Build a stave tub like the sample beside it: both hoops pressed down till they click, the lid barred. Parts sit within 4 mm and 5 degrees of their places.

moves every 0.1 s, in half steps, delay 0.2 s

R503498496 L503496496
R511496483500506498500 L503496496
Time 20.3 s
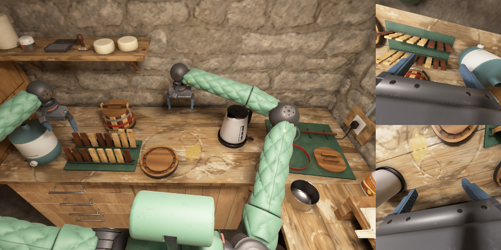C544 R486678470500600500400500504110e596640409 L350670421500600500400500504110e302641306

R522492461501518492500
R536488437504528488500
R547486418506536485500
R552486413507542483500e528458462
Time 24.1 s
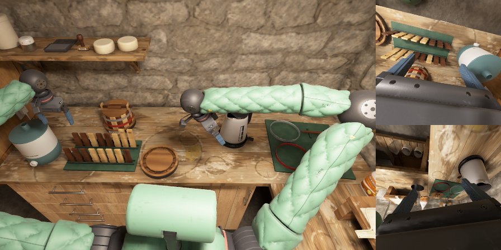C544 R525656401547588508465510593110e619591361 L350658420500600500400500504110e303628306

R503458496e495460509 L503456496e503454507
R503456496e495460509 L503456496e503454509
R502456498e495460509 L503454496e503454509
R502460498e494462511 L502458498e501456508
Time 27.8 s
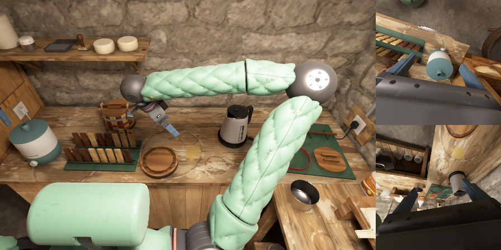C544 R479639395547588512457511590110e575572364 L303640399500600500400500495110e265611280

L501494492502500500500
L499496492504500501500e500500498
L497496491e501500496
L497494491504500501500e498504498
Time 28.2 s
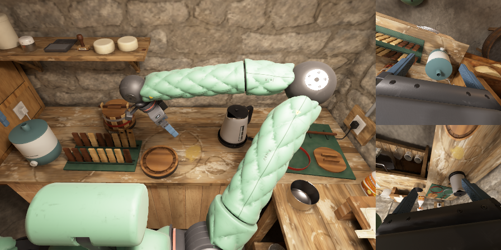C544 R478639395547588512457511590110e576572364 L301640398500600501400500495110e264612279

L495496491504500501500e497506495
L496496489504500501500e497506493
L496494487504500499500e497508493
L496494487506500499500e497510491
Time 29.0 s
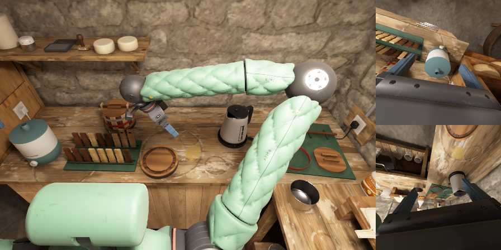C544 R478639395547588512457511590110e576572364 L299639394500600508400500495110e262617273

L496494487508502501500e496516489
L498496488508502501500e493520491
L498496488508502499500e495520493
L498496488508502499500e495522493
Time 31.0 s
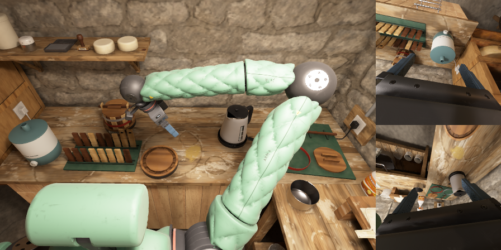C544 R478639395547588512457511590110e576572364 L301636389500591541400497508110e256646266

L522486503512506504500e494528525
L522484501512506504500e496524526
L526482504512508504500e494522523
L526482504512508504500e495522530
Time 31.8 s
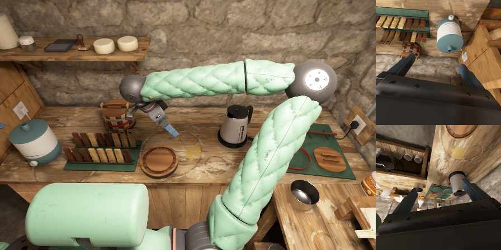C544 R478639395547588512457511590110e576572364 L309631392500583555402489517110e254656274

L530476503511508506500e498508526
L528478500511508506500e496506524
L530476501511506506500
L532476503511506506500
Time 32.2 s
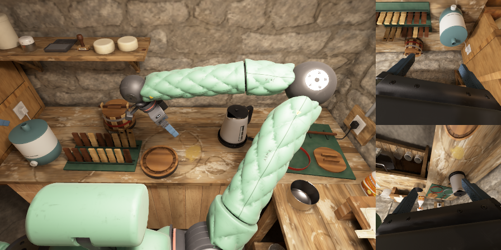C544 R478639395547588512457511590110e576572364 L314627393499579561403484520110e253658279

L534482505507508505500
L537494510501510504500e502500539
Re492500511 L543514521491514505500e502494553
L552534530479516503500e505490570
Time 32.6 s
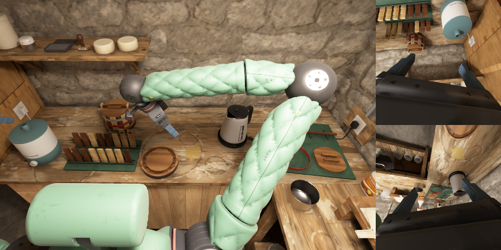C544 R478639395547588512457511590110e575572364 L321623394500574568406477524110e253659286

L559550535471520502500e509490586
L563554536467520503500e512486593
L556550529469516503500e512486579
L550544520471516504500e514484569
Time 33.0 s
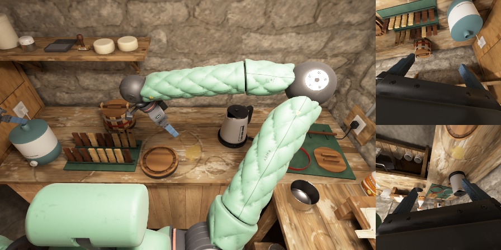C544 R478639395547588512457511590110e576572364 L331629400505581558410479537110e254657299

L546538515473516504500e516484567
L543534511475514506500e513484559
L541532508477512507500e516484557
L539528508479512507500e516486555
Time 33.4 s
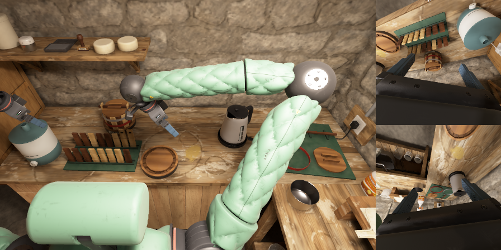C544 R478639395547588512457511590110e575572364 L340639406509591540415486550110e256654314

L535524507481512507500e518484553
L532522505481510505500e517486547
L528518504483508505500e516484541
L524516502485508506500e516486539
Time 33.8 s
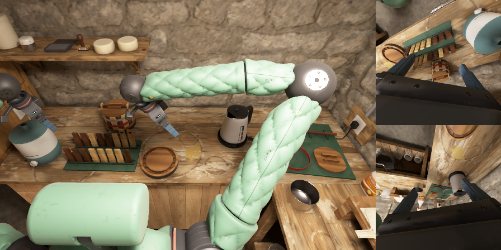C544 R478639395547588512457511590110e575572364 L349647408507598521421492561110e260650325

L522512499487508506500e515486535
L520510499489506506500e513490532
L516508500491504505500e512490526
L514508500491504505500e510492524
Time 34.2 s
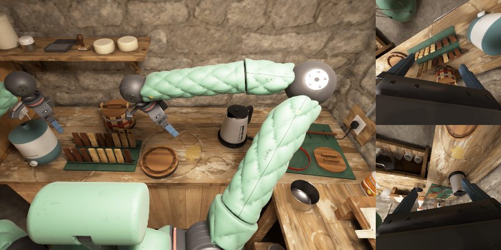C544 R478639395547588512457511590110e575571364 L354651410504600508426497567110e263646332

L512504498493504503500e509494520
L510502498494504501500e507498517
L507500497496502501500e506498513
hold
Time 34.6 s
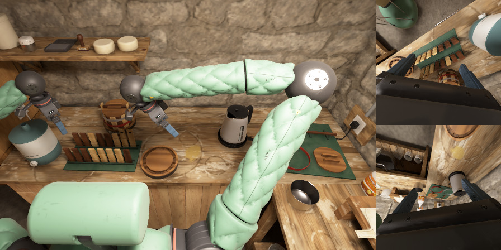C544 R478639395547588512457511590110e575572364 L357654410501600502428499569110e265644336

L504496499
hold
hold
hold
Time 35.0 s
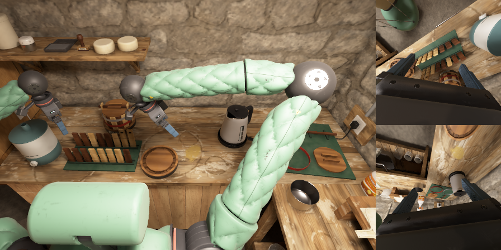C544 R478639395547588512457511590110e575572364 L358654410500600500428500570110e265643337

hold
L503496496
L503494494
L505494495
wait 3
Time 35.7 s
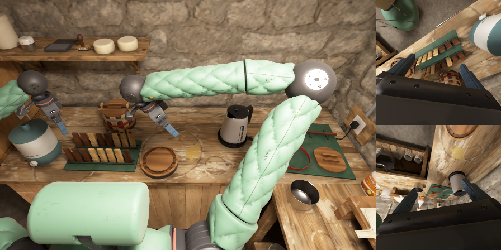C544 R478639395547588512457511590110e575572364 L358654410500600500428500570110e265643337

R527510506500500502497 L522510501500508500493
R556522517499500504491e551538500 L546526505500518500478
R587536527499502508500e578558492 L575542512500528502500
R604542532498502510494e593574486 L595554515500534502470
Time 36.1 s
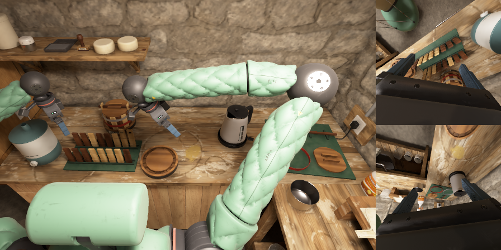C544 R481641396546588512457510590108e578573364 L360656410501600500431500573110e266643339

R612548533498502510500e598584483 L605562516500538500500
R610548533499502508493e593586476 L604564518500540498486
R604544532501502508500e587588471 L601564515500540498500
R602544534501502508494e582590466 L599564515502536500487
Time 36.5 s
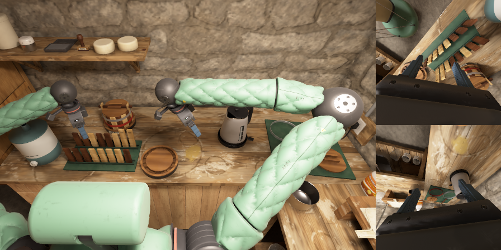C544 R504651404540591510458509590088e598588359 L381668414500600500453500588063e273644353

R606544534499502508500e577592461 L599570515502534500500
R608546535499502508494e569590458 L597576517500536500484
R606546534498502510500e562586455 L581576514500538498500
R604546534498502510494e553582456 L563574510500538498497
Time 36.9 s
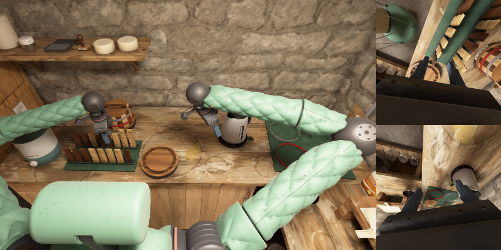C544 R526661412534594508459507591076e617608350 L402684418499600500478500598036e285647371

R604544532499502508500e547580457 L536562503500526498500
R604542534501502506494e541576458 L514544500500514500500
R602542534501502506500e532568460 L500524498
R602544534499502508494e526560463 L498512498
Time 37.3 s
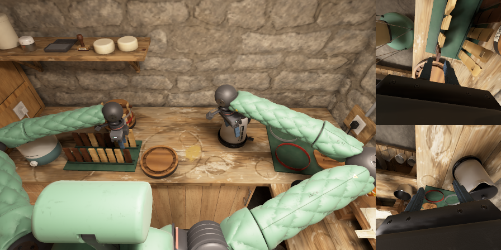C544 R550672421527596506460505591064e631627338 L414699421500600500501500600028e294654383

R604544536499502508500e521552467 L498502498
R606544536499502508494
R606544536499502508500
R602544536499502508494
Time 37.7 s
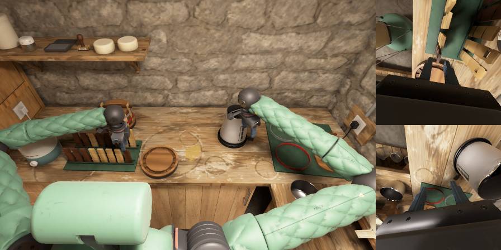C544 R570681428521598505461504592058e638641328 L415702421499600500503500600028e295656383

R604544536499502508500
R604542536501500508494 L496498497
R602542534501502508500e500506500
R602540534499502508495
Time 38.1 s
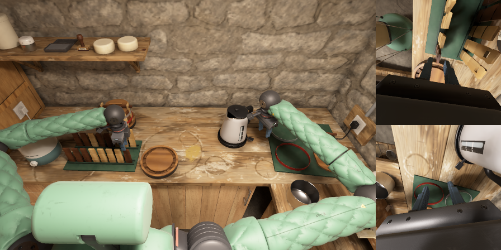C544 R594692436515599503462503592046e641651321 L415702421499600500502500600028e295656383

R602542536499502506500
R598550535499502506494
R592560534501502508500
R581566529501502508497
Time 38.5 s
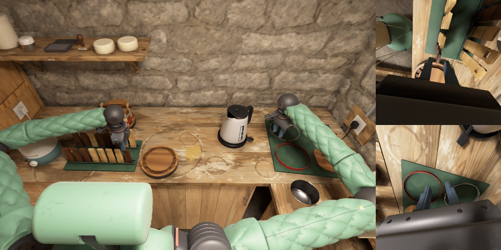C544 R619704445507600501463502593029e642654320 L415702421499600500502500600028e295657383

R552560518499502506500
R525546510499500506500
R505526505
R498512500e495502517
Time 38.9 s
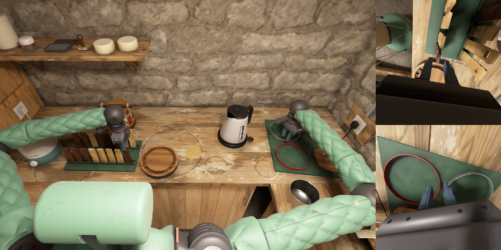C544 R635718451501600500464501593026e641655323 L415702421499600500502500600028e295657383

Re497506518
hold
hold
hold
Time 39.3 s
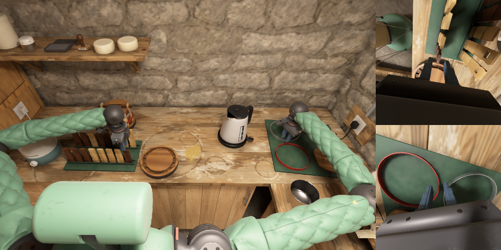C544 R635721451500600500464500593026e641657324 L414701421499600500502500600028e294657383

hold
hold
R496494497 L496498497
R494494499 L494498497
R494494499 L494498497
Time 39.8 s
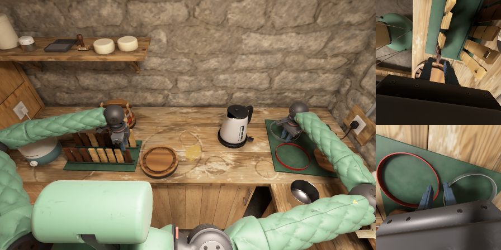C544 R635722451500600500464500593026e641657324 L415702421499600500502500600028e295656383

hold
hold
hold
L500518500502502498497
L502538500502502498493
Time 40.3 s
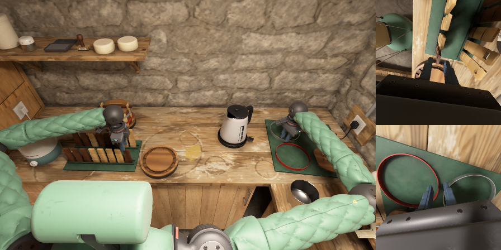C544 R635721451500600500464500593026e641657324 L414702421499600500502500600028e294656383

L500546498
L500540498
L498532498
L498522498
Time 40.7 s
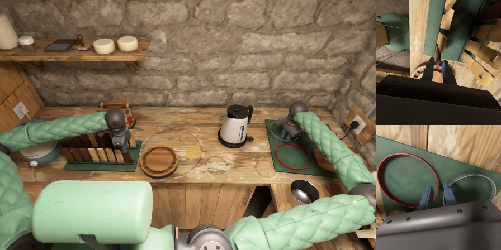C544 R635721451500600500464500593026e641657324 L414709421500600500503500600021e294660383

L498508498
hold
hold
L498496498500500500479
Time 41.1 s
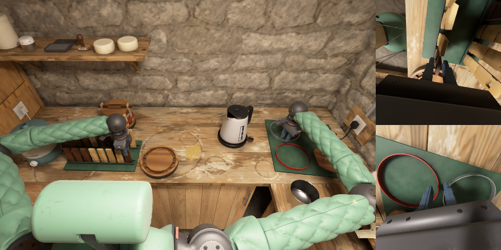C544 R635721451500600500464500593026e641657324 L414714421500600500503500600021e294663383

hold
hold
hold
hold
hold
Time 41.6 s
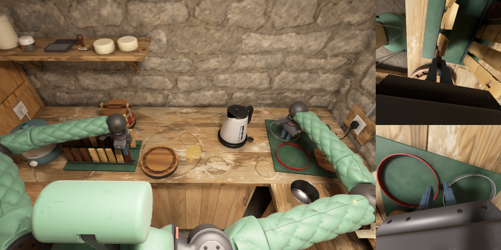C544 R635721451500600500464500593026e641657324 L415714421500600500503500600008e294663383

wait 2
L498472498500504500500
L500448498500512500500
L502452498500542500500e513476510
Re495494519 L504470501500576500500
L508480503500592500500
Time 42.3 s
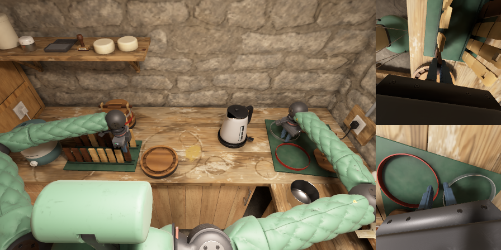C544 R635721451500600500464500593026e641657324 L415709421500600500507500600008e294661383

L510484503500594500500
L512488502500594500500
L516490502500592500500
L520492503500596500500e525504522
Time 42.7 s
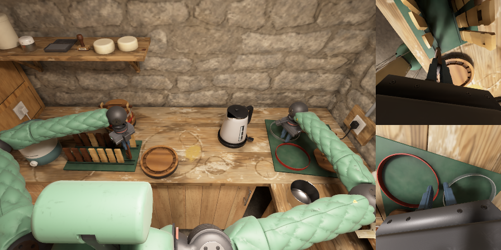C544 R635721451500600500464500593026e641657324 L417704422500600500565500576008e296659385

Re495492517 L521494505500594500500e527504522
L521496505500594500500e529512525
L525496508500590498500e531510525
Re495494517 L543500513500568498500
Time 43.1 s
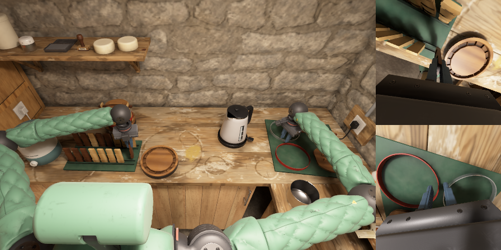C544 R635722451500600500464500593026e641658324 L421703423500600500599500516008e300660388

L560498519500540500500
L560506517502520500500
L545520513
L521514505
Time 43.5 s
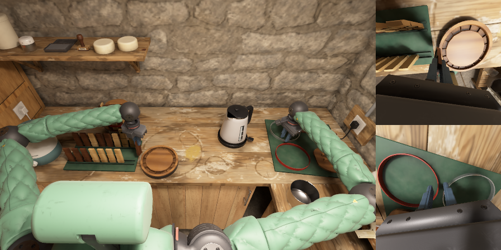C544 R635721451500600500464500593026e641656324 L430702427500600500594500466008e309659395

L504508501
L496504497
hold
hold
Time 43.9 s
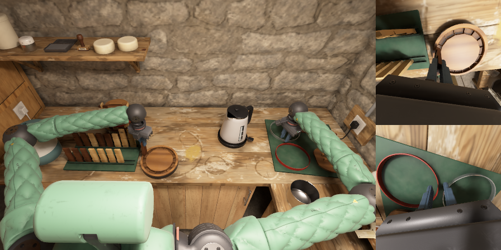C544 R634721451500600500464500593026e641657324 L437706429500600500593500463008e314662399

hold
hold
hold
L500498498
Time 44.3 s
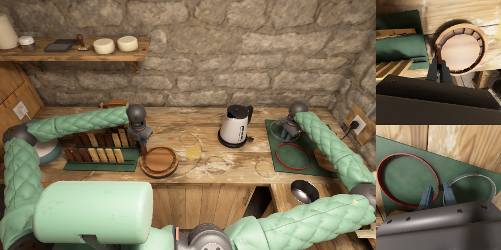C544 R635722451500600500464500593026e641656324 L437707429500600500593500463008e314662399

L504500501500502500500
L506504501
L504504501500502500500
L502504500
L498506498
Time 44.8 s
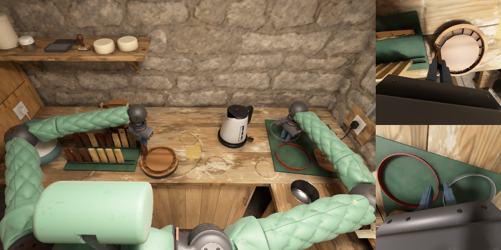C544 R635721451500600500464500593026e641656324 L438707430500600500593500462008e315662400

L496508497
L496506497
L498506498
L498508498
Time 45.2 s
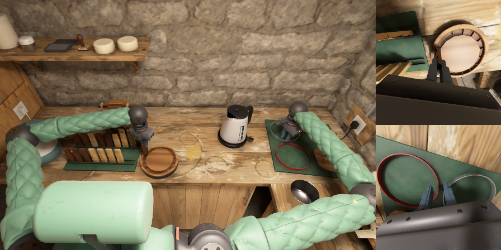C544 R635721451500600500464500593026e641656324 L438709430500600500592500462008e315663400

L498508498
L498506498
L498502498
hold
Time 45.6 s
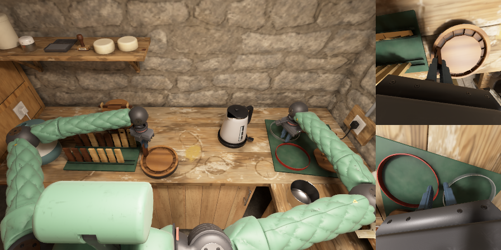C544 R635721451500600500464500593026e641656324 L438711430500600500592500462008e315665400

hold
L498498498500500500514
hold
hold
hold
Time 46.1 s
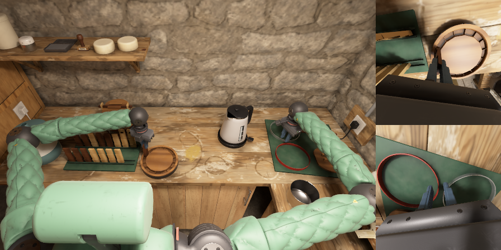C544 R635721451500600500464500593026e641656324 L438712430500600500593500462017e315665400

L498496498
hold
hold
hold
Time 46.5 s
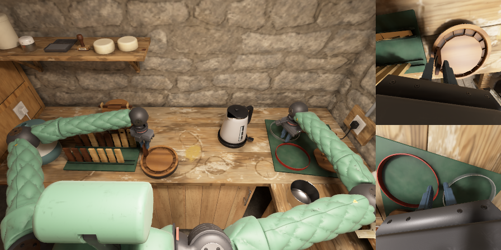C544 R635721451500600500464500593026e641656324 L438712430500600500592500462022e315665400

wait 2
L498472498
L496446497500494498500
L489440494500470498500
L479448493500442500500
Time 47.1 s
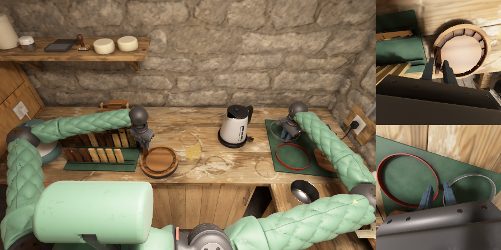C544 R635722451500600500464500593026e641657324 L438710430500600500592500462022e316664400

L469460491500422500500e487476490
L461474490500416500503e474478482
L449486488500414500500
L444494485500414500500
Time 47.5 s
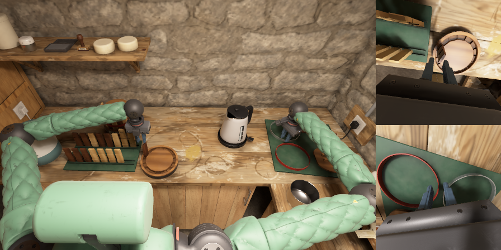C544 R635721451500600500464500593026e641656324 L435700429500600500600500491022e312658397

L442496485500414500500
L442498485498414500500e458498467
L440498485498412500500e461494466
L442498485500414500503e459494463
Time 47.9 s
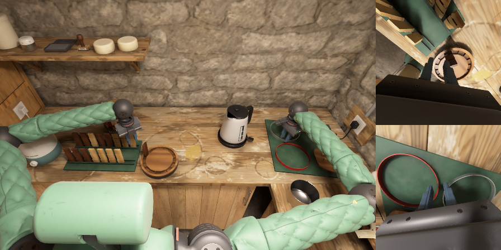C544 R635721451500600500464500593026e641657324 L423698426500600501580499560025e302656390

L442498485500416500500e463500464
L446498486500422500500e469500467
L455508489500448500500
L467518491500478500500
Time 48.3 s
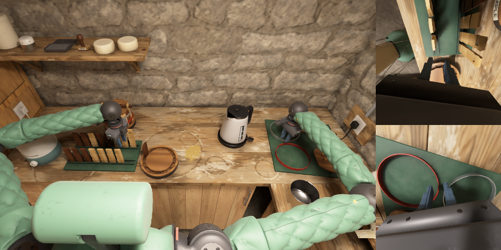C544 R635721451500600500464500593026e641657324 L412698424500600500535500594028e292655380

L481516495
L492510497
hold
L498498498500500500500
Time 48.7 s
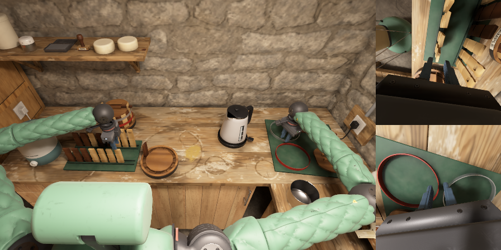C544 R635721451500600500464500593026e641657324 L403701422500600500503500600028e286656374

hold
hold
L498518498500500500496
L499540496500500502492
